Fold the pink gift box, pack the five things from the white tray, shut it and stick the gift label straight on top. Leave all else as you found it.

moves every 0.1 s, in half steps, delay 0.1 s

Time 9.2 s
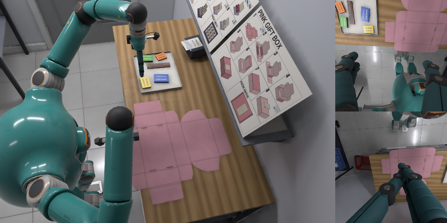C559 R480717338500600501478499597000t500522643i512523657m488523657e476695273 L484719443500600501522500402126t500575645i512426647m488426647e430696480

Rt500515489
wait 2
Rt500517488 L501504496496500499500
L501506492492498499500
Rt500515489 L502510488486496498500
Rt500516489 L503512482482496499500
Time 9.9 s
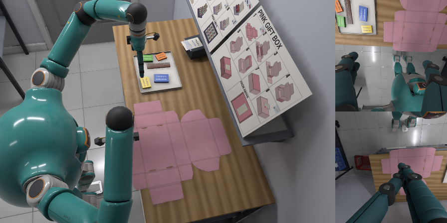C559 R480717338500600501478499597000t500523643i512523657m488523657e476695273 L484720442501600498522497403126t500575645i512426647m488426647e429697481

Rt500514490 L504514476478496498500
Rt500516488 L503514472472494497500
Rt500514490 L503510470468490499500
Rt500515489 L502508466464488498500
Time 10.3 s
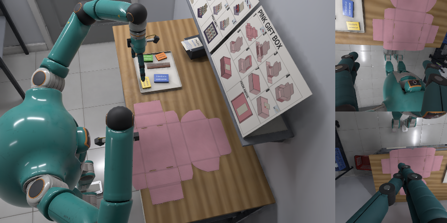C559 R480717338500600501478499597000t500523643i512523657m488523657e476695273 L485723437503598481526481405126t500575645i512426647m488426647e428700484

Rt500516488 L503504462460484499500
Rt500515489 L503500460455482500500
L503492460451480502500
Rt500516488 L503482460448476505500
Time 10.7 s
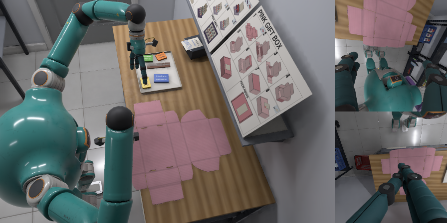C559 R480717338500600501478499597000t500522643i512523657m488523657e476695273 L486724428507588453536454419126t500575645i512426647m488426647e424705489

Rt500515489 L506474463444474507500
L510468465442472508500
L514462468441472510500
Rt500517488 L521458473441470512500
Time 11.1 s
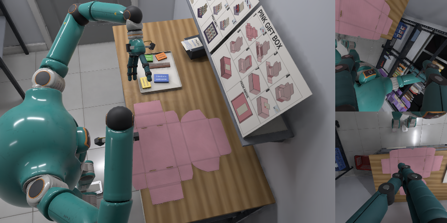C559 R480717338500600501478499597000t500522643i512523657m488523657e476695273 L487718418516563424551429452126t500575645i512426647m488426647e417711494

Rt500516489 L528458478443470513500
Rt500515489 L535462484443470514500
Rt500514490 L543468487445468515500e486514508
L550478490449468515500e495512505
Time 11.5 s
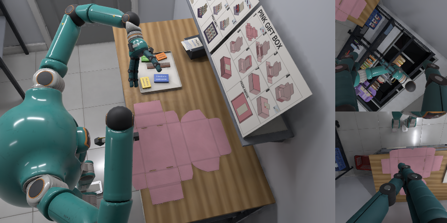C559 R480717338500600501478499597000t500523642i512523657m488523657e476695273 L494708413531528409565424499126t500575645i512426647m488426647e412715497

L558490494451468516500e506516503
Rt500515489 L564510495456466519500
Rt500516488 L568530495462466522500
Rt500515489 L567544497468464523500
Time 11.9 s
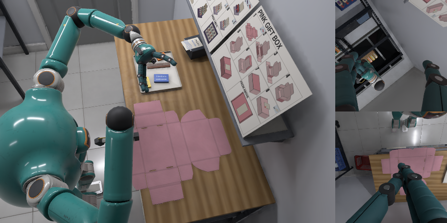C559 R480717338500600501478499598000t500523643i512523657m488523657e476696273 L506706411551500414569440541126t500575645i512426647m488426647e413719498

L565568499475462528500
Rt500516488 L557586500482462531500
Rt500515489 L546604502488464536500e532526493
L534618504493464539500e532534493
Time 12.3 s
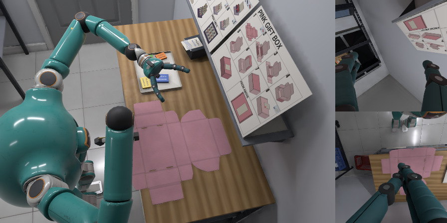C559 R480717338500600501478499597000t500523643i512523657m488523657e476695273 L521719411573497432563465569126t500575645i512426647m488426647e420725497

Rt500516488 L521630506501466543500e530532493
Rt500515489 L508632510505468543500e528530493
L495630515508470546500e526532492
Rt500516488 L484622520510472546500e521532494
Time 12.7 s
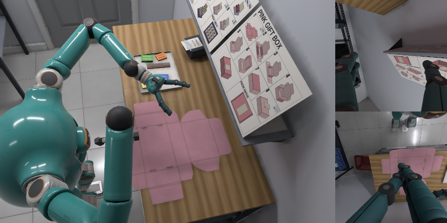C559 R480717338500600501478499597000t500523643i512523657m488523657e476695273 L527747413585521453551485585126t500575645i512426647m488426647e427732496

Rt500515489 L477612527511472544500e517530493
L474598534511472542500e515528493
Rt500516488 L472582542511472541500e514526492
Rt500515489 L475566549508470538500e509526495
